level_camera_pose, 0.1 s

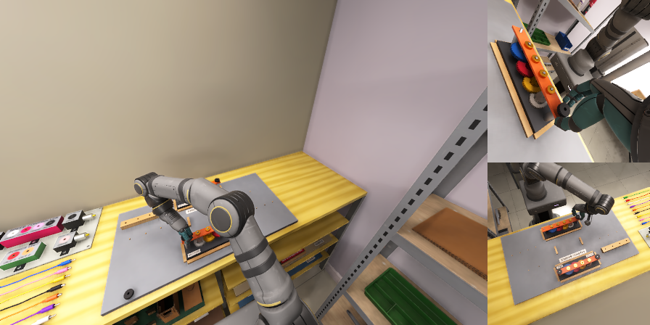R -208 527 331, 3 100 -3, 77 -4 -64, 30, tips 13 18 104, 20 61 105, 6 61 105. Base. Camera 624, 0 55 83, 100 0 0
R448632333503600497577496436030t500500500i500500500m500500500 B500500500

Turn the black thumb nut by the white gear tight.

R448632333503600497578496437030i500499500
